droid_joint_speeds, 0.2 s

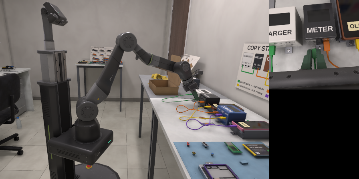R joints -38 37 69 -11 43 20, 649 335 53, 49 20 -85, 39 -92 0, 11. Torso joints 277. Base. Camera 596 -755 382, -31 91 -27, 94 33 4

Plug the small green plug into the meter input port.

[0.02, 0.09, -0.22, 0.11, 0.25, -0.11, 1.00, 0.000, 0.000, 0.000, 0.00]
